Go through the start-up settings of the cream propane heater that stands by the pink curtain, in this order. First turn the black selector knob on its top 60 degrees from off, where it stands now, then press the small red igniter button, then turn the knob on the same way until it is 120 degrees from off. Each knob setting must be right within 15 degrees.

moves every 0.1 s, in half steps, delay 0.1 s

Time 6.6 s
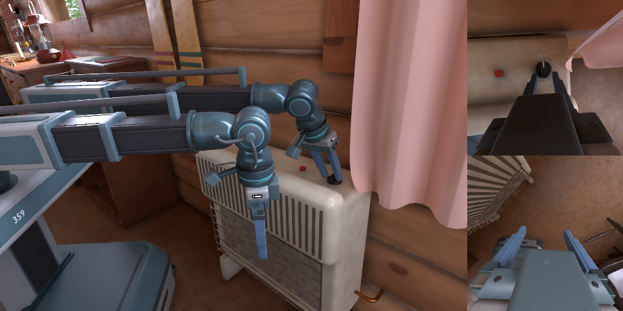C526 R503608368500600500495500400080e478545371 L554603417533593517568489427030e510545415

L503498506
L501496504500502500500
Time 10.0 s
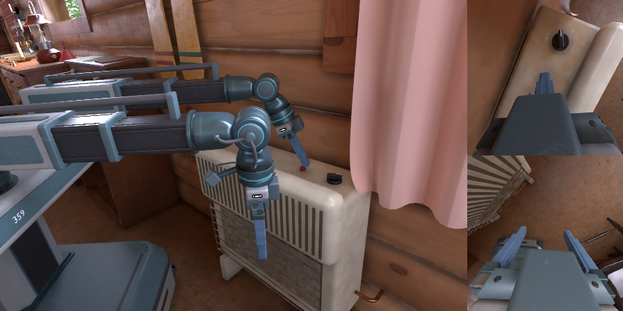C526 R503608368500600500495500400080e478545371 L540603435538592491469504405000e492545445

hold
hold
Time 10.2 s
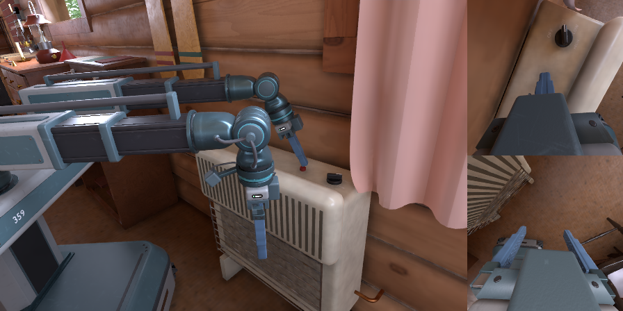C526 R503608368500600500495500400080e478545371 L540603437537592491468504405000e492545447

L498496500
hold
L498498500
R498500500
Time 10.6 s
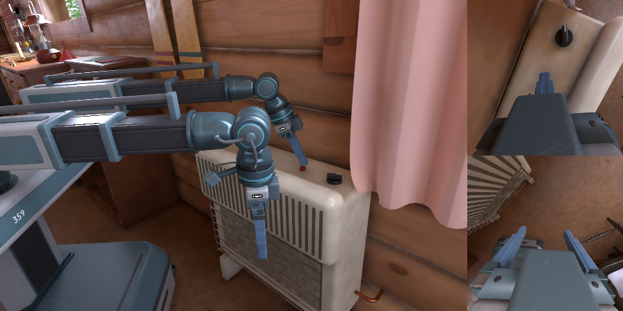C526 R503608368500600500495500400080e478545371 L540603437537592492468504405000e492545447

R498502500 L498502500
R500504500 L498504500
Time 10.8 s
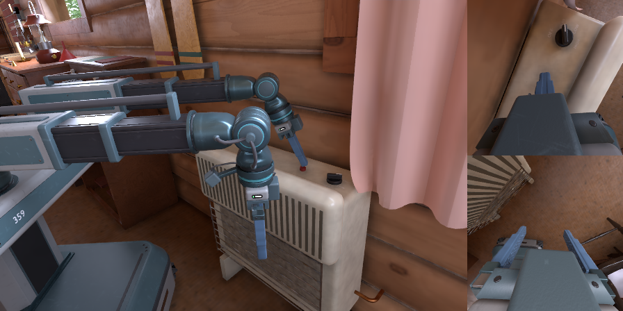C526 R503608368500600500495500400080e478546371 L540604437537592492468504405000e492546447

R500504500 L500504500
R498506500 L500506500
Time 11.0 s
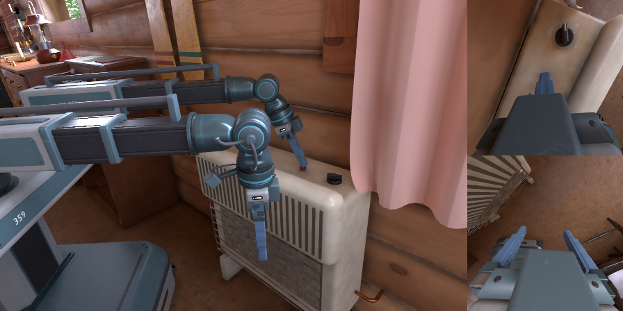C526 R503609368500600500495500400080e478546371 L540605437537592492468504405000e492546447

R498506500 L498506500
R500506500 L498506500
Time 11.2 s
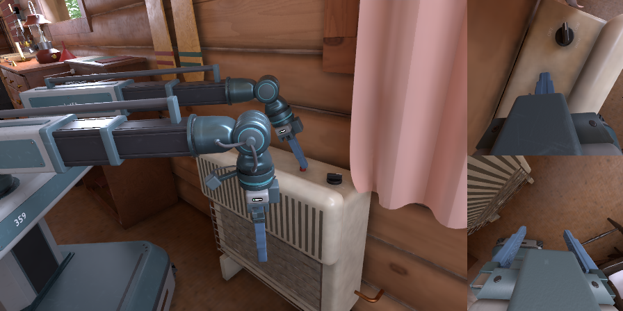C526 R503610368500600500495500400080e478547371 L540605437537592492468504405000e492547447

R500506500 L498506500
R498496500e500498500 L500496500e500498500
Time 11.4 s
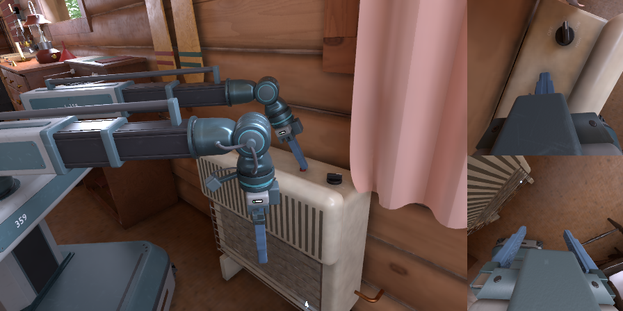C526 R503611368500600500495500400080e478548371 L540606437538592491468504405000e492548447

hold
hold
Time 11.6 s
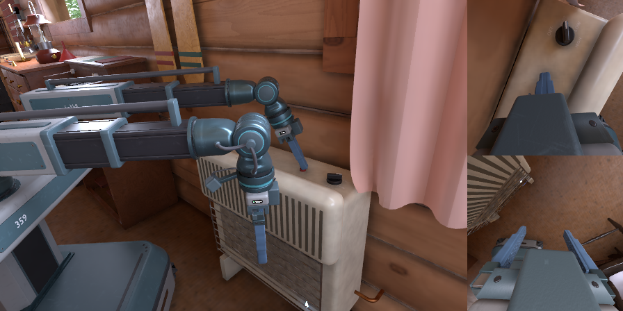C526 R503610368500600500495500400080e478548371 L540606437538592491468504405000e492548447

hold
R500498500
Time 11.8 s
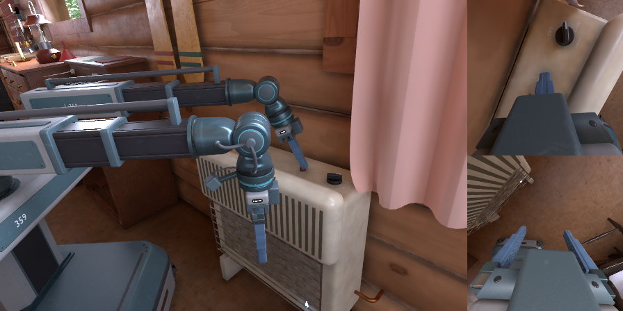C526 R503610368500600500495500400080e478548371 L540606437537592492468504405000e492548447

hold
R500492500 L500492500
R498484500e500486500 L500484500e500486500
R498480500e500484500 L500480500e500484500
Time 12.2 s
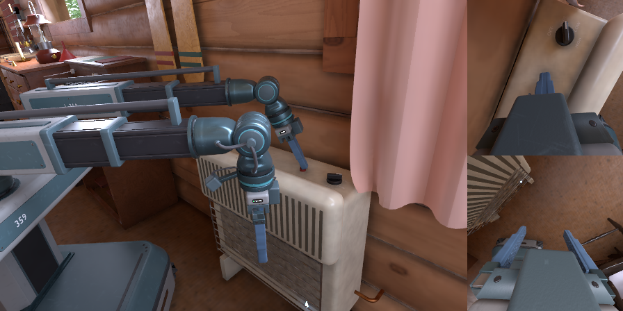C526 R503610368500600500495500400080e478547371 L540605437537592492468504405000e492547447

hold
hold
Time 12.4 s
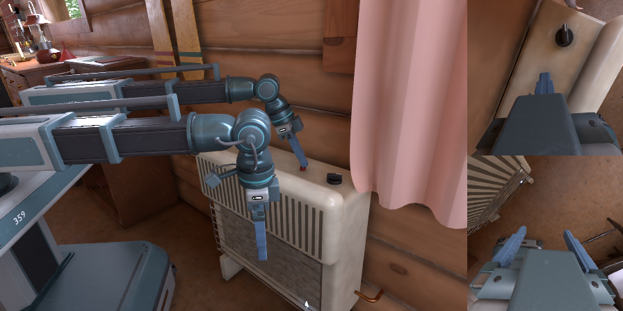C526 R503608368500600500495500400080e478545371 L540604437537592492468504405000e492545447

hold
L498496500
